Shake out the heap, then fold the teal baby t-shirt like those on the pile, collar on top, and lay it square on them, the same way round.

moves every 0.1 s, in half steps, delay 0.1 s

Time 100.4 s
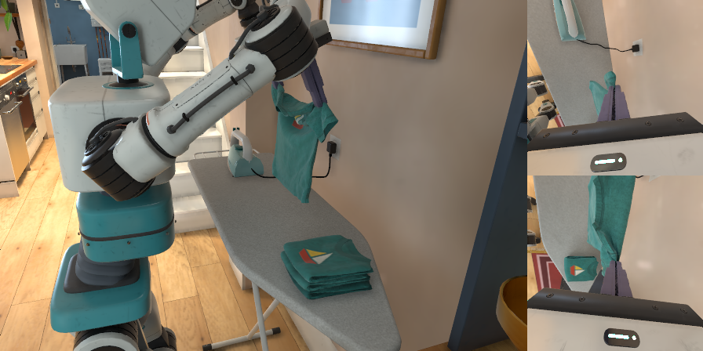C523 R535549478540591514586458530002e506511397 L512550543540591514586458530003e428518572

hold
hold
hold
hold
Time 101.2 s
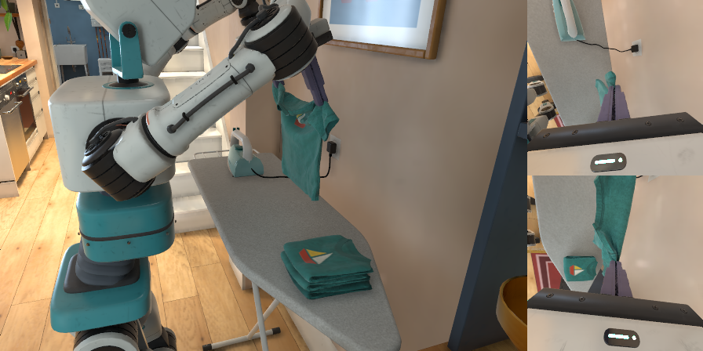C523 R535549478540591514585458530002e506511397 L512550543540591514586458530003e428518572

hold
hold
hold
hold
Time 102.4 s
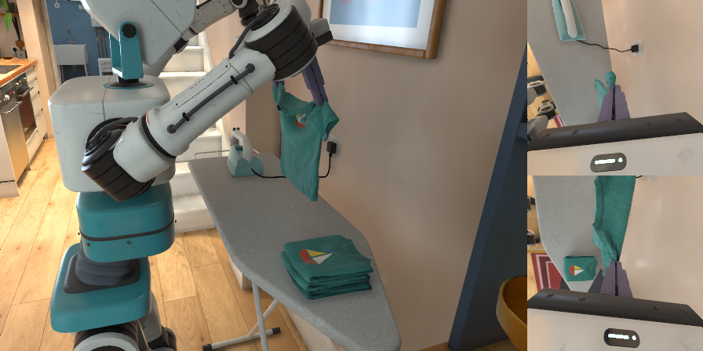C523 R535549478540591514585458530002e506511397 L512550543540591514586458530003e428518572

hold
hold
hold
hold
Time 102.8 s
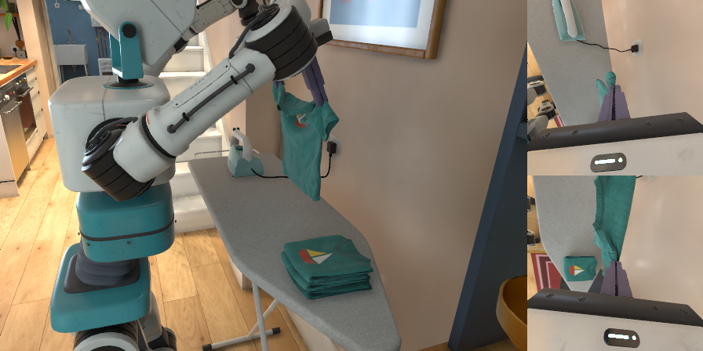C523 R535549478540591514585458530002e506511397 L512550543540591514586458530003e428518572

hold
hold
R504500502 L506502502
R510502504 L510504504
R520506505 L518506505
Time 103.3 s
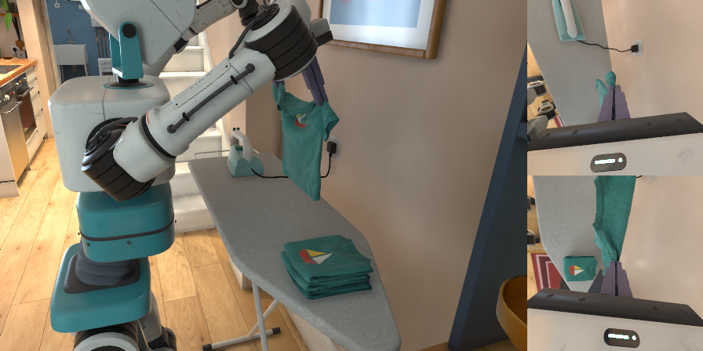C523 R535549478540591514585458530002e506511397 L513550543540591514586458530003e428518571

R526510509 L526508509500500498500
R532512511500500498500 L534510511
R539514515 L538512513502500496500
R543516515502500496500 L543516515
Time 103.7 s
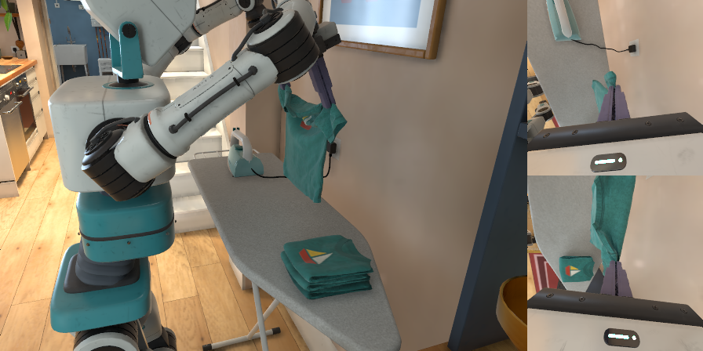C523 R543552480540590514585457530002e507513400 L520552546541590514585457530003e432519571

R547516514 L547518516
R549518516 L549520516500500498500
R549520518502500498500 L549520518502500496500e522504491
R549520518502500496500 L549520518502502496500e522502491
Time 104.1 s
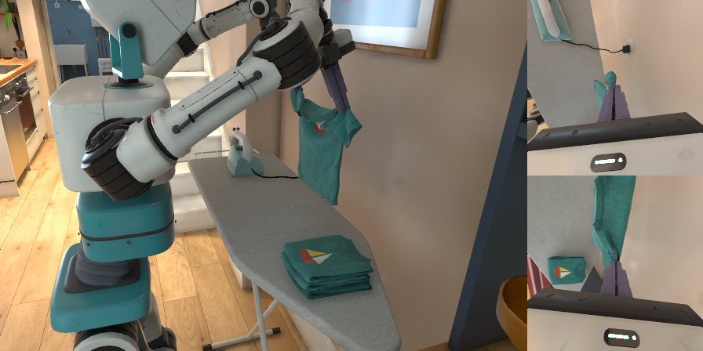C523 R552555483541590514585456530002e509517404 L529556549542590515585456530003e438521569

R547520516502500496500 L547518516
R545522515 L543522515500500496500
R540522513502502498500 L540524513
R534520513 L534522513502500498500
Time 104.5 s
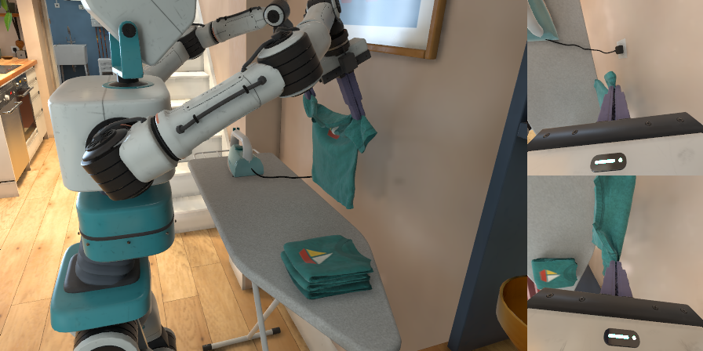C523 R562560487543589515584455530002e510521409 L539561553543589515584454529003e443523567

R528520509500500496500 L528520509502500498500
R520520507 L520520507
R512520506 L512520504
R504520500 L502518502
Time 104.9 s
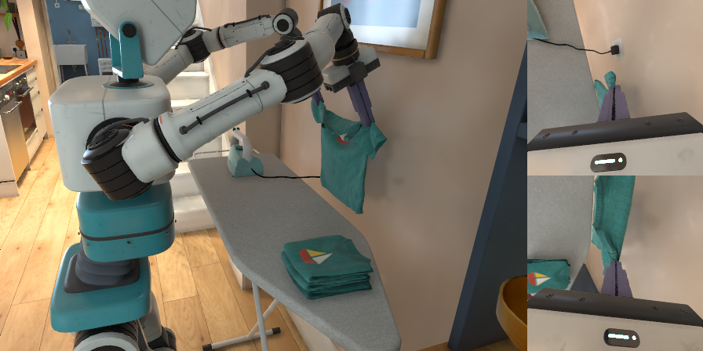C523 R568565489544588515583453530002e511524411 L545566554544588515584453529003e446525567

R496518496 L494518498
R490518496 L490520494
R484520495 L486520494
R482522493 L482520495
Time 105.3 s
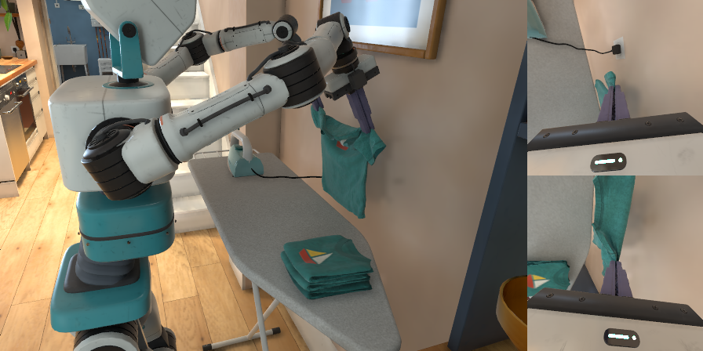C523 R566569488545588515583453529002e513525408 L543571554544588515583453529003e444527569

R480522493 L480520493e482502511
R478522493 L478522493e480502511
R478524493 L478524493e482506513
R478526493500500502500 L478526493
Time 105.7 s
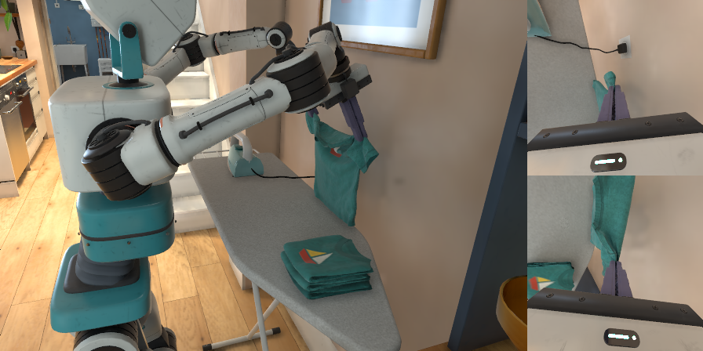C523 R561575487544588515583453530002e514526404 L539575552545588515583453529003e440528571

R478526491 L476528491
R474528491 L474528491500502502500
R472530489498498502500 L472530491500502504500
R470532487 L470532489498502504500
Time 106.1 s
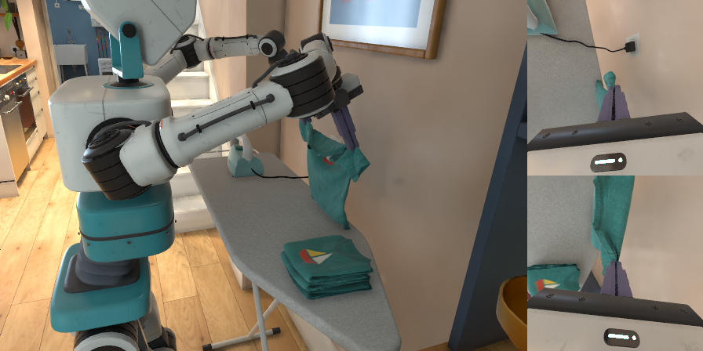C523 R556580485544589515583454530002e515527400 L534581550544589515584454528003e437531574

R468534487498498502500 L468532489498502504500
R466534487498496502500 L466532489500504506500
R464534489496496504500 L466534487500504506500
R464534487496498504500e500500490 L466536487500504506500
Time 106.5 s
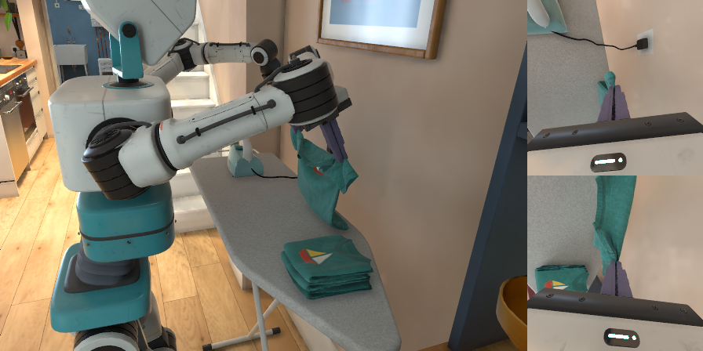C523 R549587482542590515583455533002e516529397 L526588548541590514586457527003e434533577

R464534487496496502500 L464536487500504506500e482506509
R464534487498496502500 L464534487500504506500e482504509
R462534487498496504500 L463532485500504506500
R464534487496496504500 L464532487500504506500
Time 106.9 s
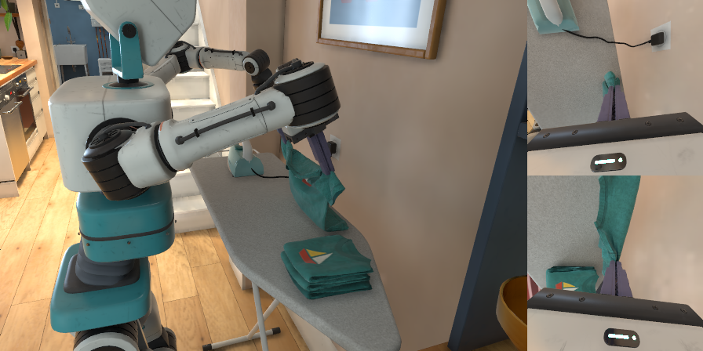C523 R541595479540591514583458536002e516530395 L518596545538592513589460524003e430535579

R466534487496496502500 L466532489500504506500
R466532487496496502500 L466532489500506506500
R466532487496496502500 L466532487500506506500
R464532487498496502500 L466532487500506506500
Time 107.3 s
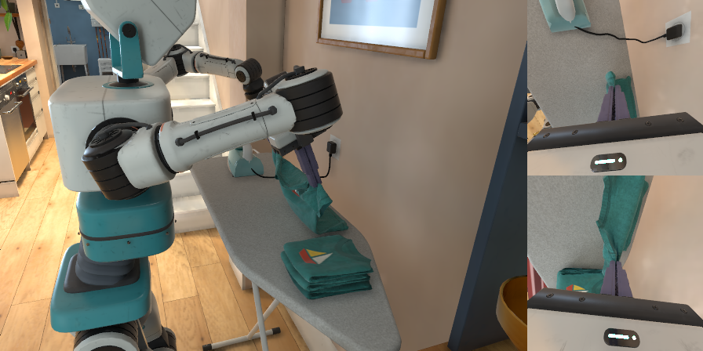C523 R533602477538592513583461540002e517532394 L511603542534593512591464521003e427538580

R462532487498494502500 L464532489500506506500
R463532485496492504500 L464530489500506504500
R463532485494494504500 L464530487500506504500
R463532485496494502500 L464532487500508506500e486504504
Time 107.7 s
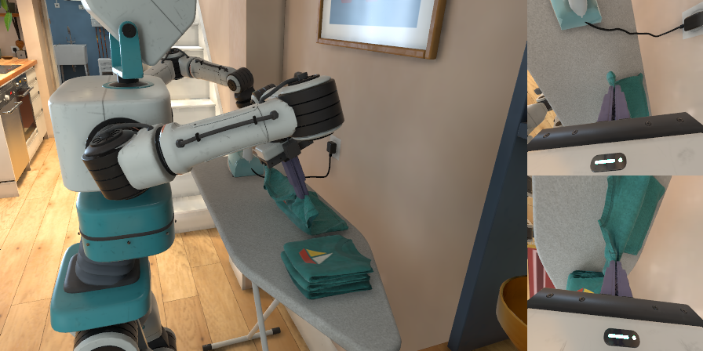C523 R525610474535593512582463544002e518534393 L503610540532594511593467517003e424541582

R463530485496492502500 L464532489500508506500
R464530487496492502500 L466528487500508506500
R466530487496492502500 L466528487502508506500
R468528487496492502500 L468528489502508506500
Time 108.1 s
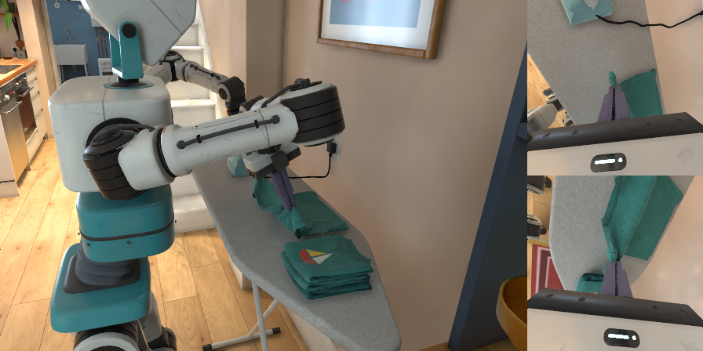C523 R517616471533594512580465550002e518537394 L495617537528595509595471511003e422543583

R470526489496492504500 L470526491500508506500
R472524491496492504500 L474524491500508506500
R474524491496494502500 L476524491500508506500
R478522491496494502500 L478522493500508506500
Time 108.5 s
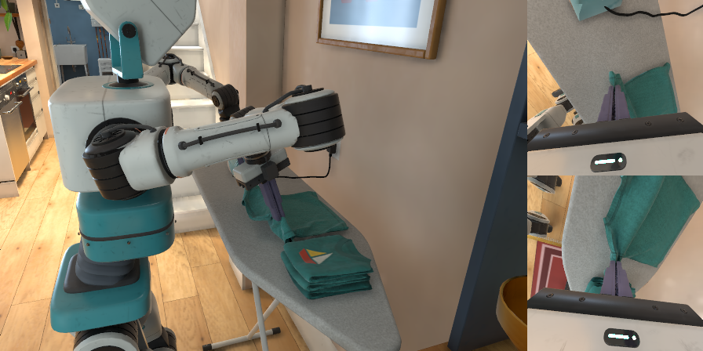C523 R510622468531595511577469555002e519539395 L488622535525596509597475505003e421545583

R478520493496492502500 L478520493500508504500
R478520493496490504500 L478520493500508504500
R478522493496490504500e500504506 L480522493500508506500
R482520493496490504500 L482520493500510506500
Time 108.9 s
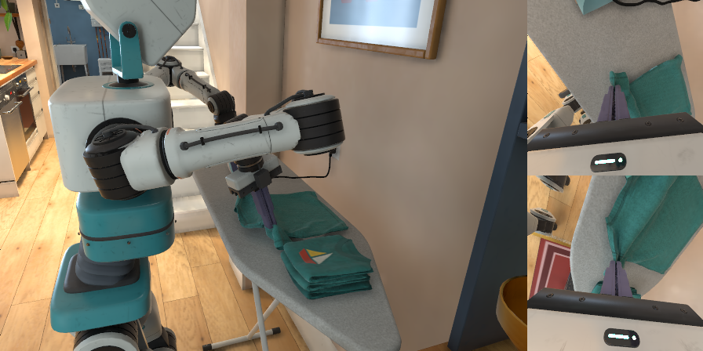C523 R505627467528595510574472561002e519541396 L483627533522597507598478499003e420547584

R484518493494492504500 L482518493500510506500
R484516495496492504500 L484516495500508504500
R486514496498494502500 L488514496500506504500
R490510496498496502500 L492510498500504502500
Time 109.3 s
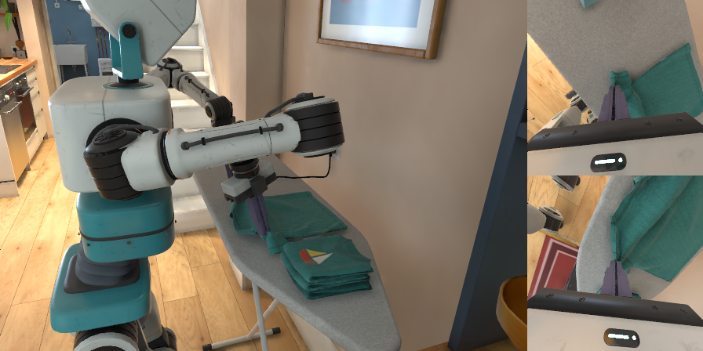C523 R501631465525596509571476566002e520542397 L480631532519598506598482493003e420548584

R494506498498496502500 L494506498500504502500
hold
hold
R500500498
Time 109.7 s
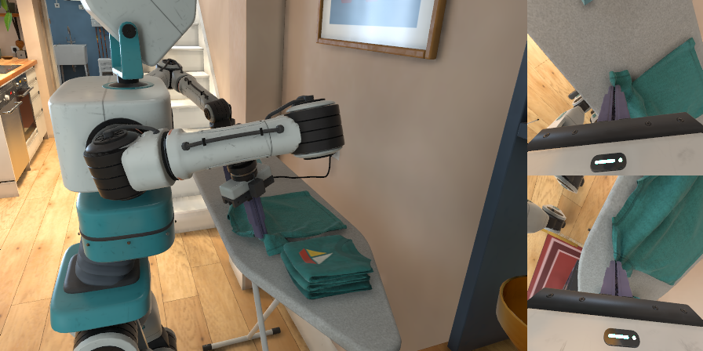C523 R500632465524597508570477568002e520543398 L479632532518598506598483491003e420548584

hold
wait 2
R500502500 L500502500
R500506500498498500500 L500506500502502500500
R500512500498494498500 L500510500502504500500
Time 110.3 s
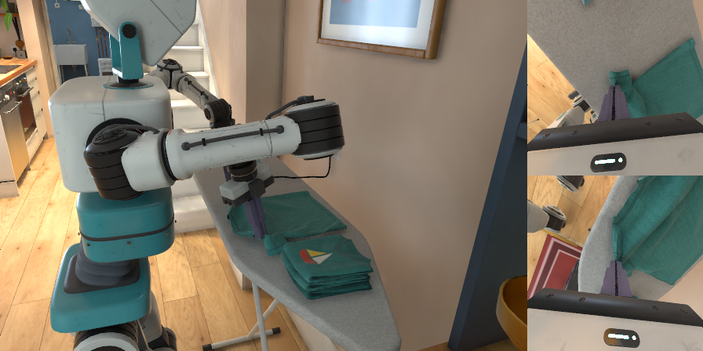C523 R500632465524597508570477568002e520543398 L479633532518598506598483490003e420549584

R500514500498492498500 L500512500
R500516500498492500500 L500516500500504500500
R500518500498494500500 L500516500502506500500e506498500
R500518500500494498500 L500516500502506500500
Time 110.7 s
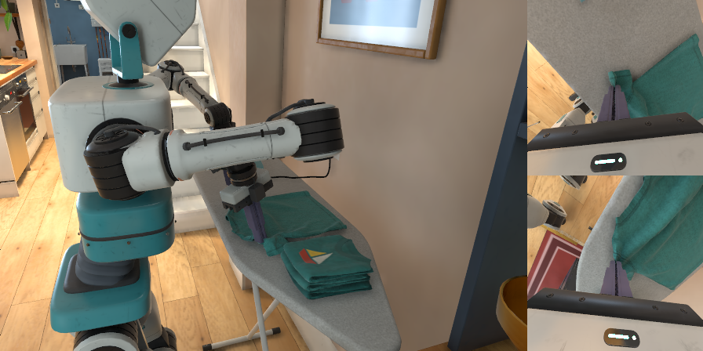C523 R500636465524597508566478572002e520545399 L479636532518598506598483487003e421549584

R500514500500494498500 L500514500
R500510500498494500500 L498512500500504500500
R500508500 L500506500
R500504500500498500500
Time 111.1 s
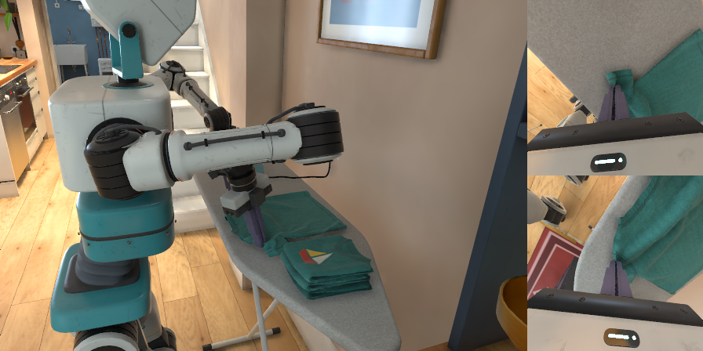C523 R500639465524597508563478575002e520546399 L479638532519598506597482484003e422550584

L500502500
hold
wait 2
R500500500500500500532 L500500500500500502531
hold
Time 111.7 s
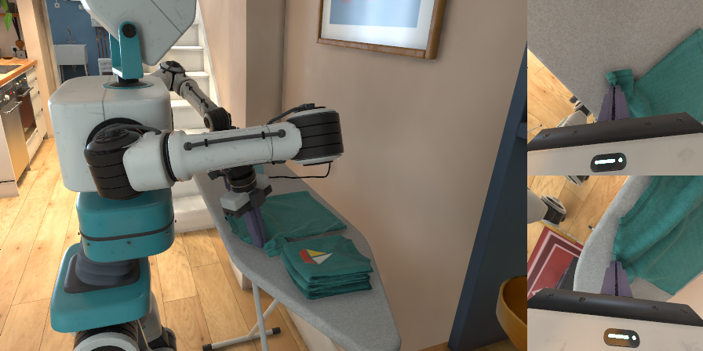C523 R500639465525597508563478575002e520546399 L479638532518598506597483485003e422550584

R502502500 L500502500
hold
R500500500
hold
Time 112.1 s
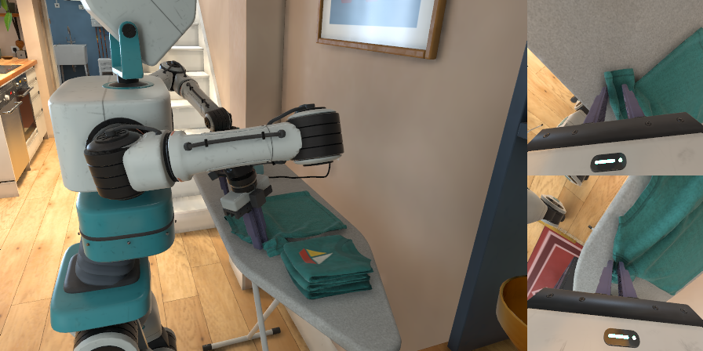C523 R500639465525597508562478575033e520546399 L479639532518598506597483484034e422550584

hold
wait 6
R500496500 L498496500
R500492498 L498492500
R498488496498498502500 L498488500500498500500
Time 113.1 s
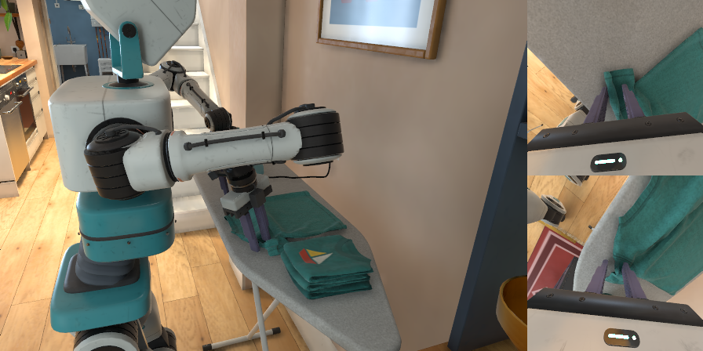C523 R500638465525597508562478575034e520546399 L478638532518598506597483484034e422550584

R496482496 L496484500
R496478498498498502500 L496478500500496502500
R494476496498496502500 L496476500498496504500
R496474496498496504500 L496474502498496502500
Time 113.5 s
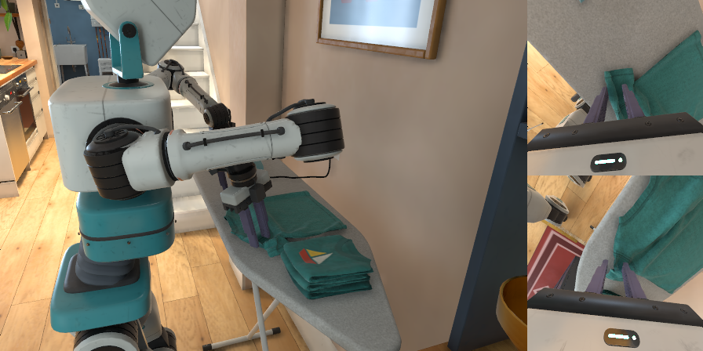C523 R499633464523597507561480577034e520543397 L478633532516598506598484487034e420548584

R498472496498494504500 L496474502498496502500
R498474498498494502500 L496474500498496502500
R498474498498494502503 L498476500500494502503
R500476500496494504500 L500476502498492502500
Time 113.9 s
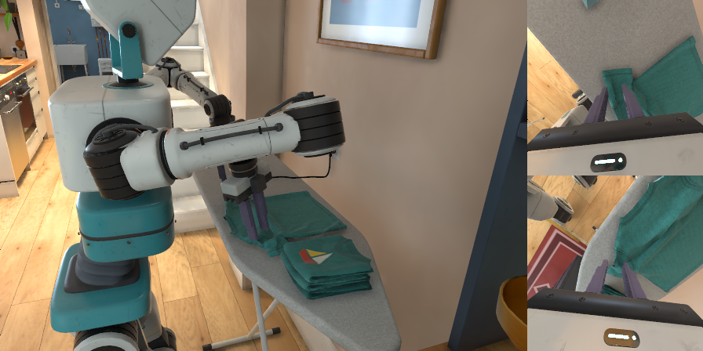C523 R499627463520598507558482579034e519540395 L477628532515599506599486491034e418547584

R502476502496492504500 L502476502498490504500
R502476504496488502500 L502476504498486502500
R504474504496486502500 L504476504498482502500
R504472506496484504500e496484492 L506474506496478502500e500484498
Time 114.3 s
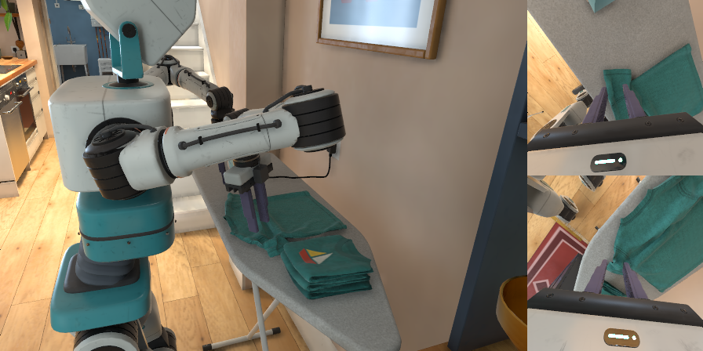C523 R499623464518598506553486584037e519537394 L477623533513599505599487499037e418545584

R506472506496482504500e496484492 L506472506496476502500
R506474506496480504500e496488496 L506472506496474502500
R506474506496480504500 L508472508496474502500
R506474508496480504500 L508474508496474500500
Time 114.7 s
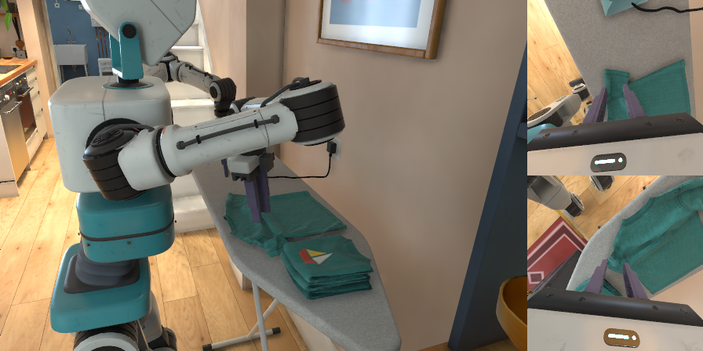C523 R500617465514599505540490591037e518535393 L479617534510599504598489519037e418542583

R506476506496480504500 L506476506498474500500
R506478506496482504500 L506478506498474502500
R506480506496484502503 L508480506496476502503
R504482506496486502500 L506484506496480502500
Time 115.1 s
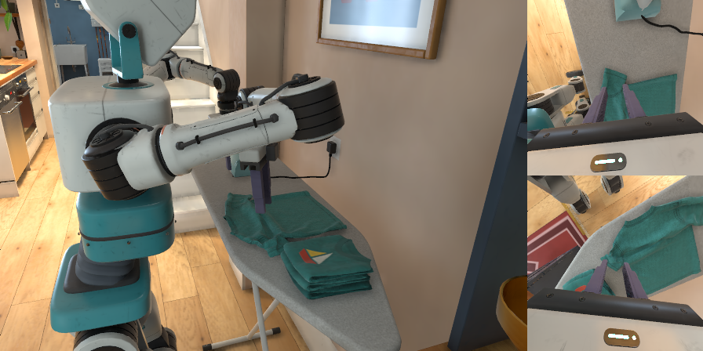C523 R502611466510599504526494596037e518534393 L480611535508600504591491540037e419540583

R502486506498488502500 L504486504498484500500
R502490504498492502500 L504490502500490500500
R504494502498494500500 L504494502500494500500
hold
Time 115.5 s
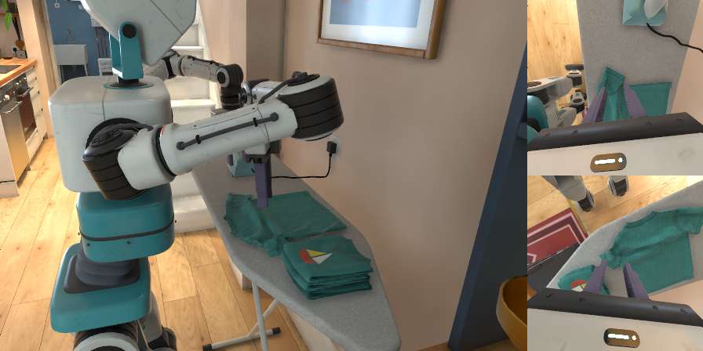C523 R503608467508600502519496598040e517533394 L481608536508600503587491548040e419540583

hold
hold
R504500500 L500500498500496500507
R510502504500498500500 L500502496500494500514
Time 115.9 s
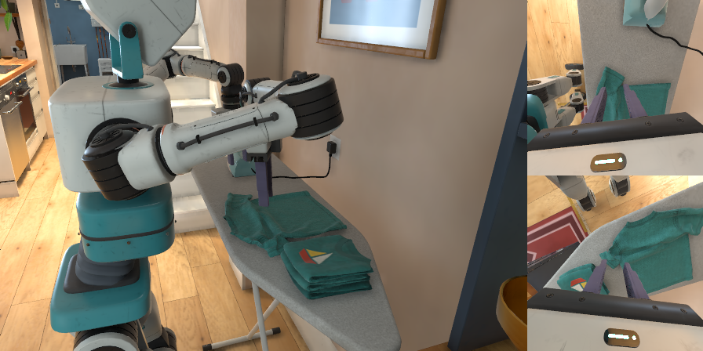C523 R503608467509600502518496598040e517533394 L481608536508600503587491549040e419540583

R518504507500494498500 L500502492500492500500
R526504509500492498500 L502504488498486498506
R534504513500490496500 L501506484498482498500
R541506517500488496500 L501506482498478498507
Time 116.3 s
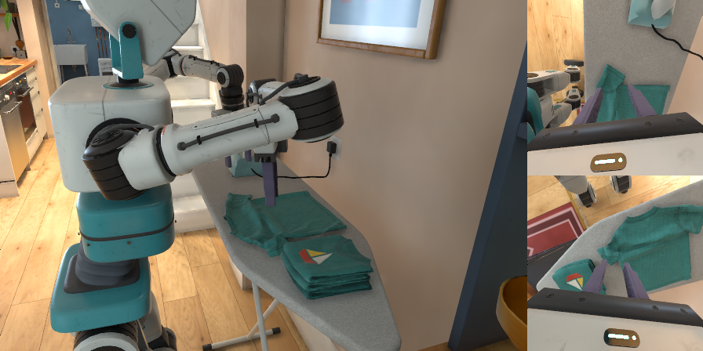C523 R510609470510599503511496599040e518535394 L482609533508600504580491559067e421539582

R547506518502486496500 L503508478498474498500e518488493
R551508518502486496497 L503510476498472498507e522486491
R555508520500484494500 L503508472496470498500e522490491
R557508522500484494500 L503510470496468498506
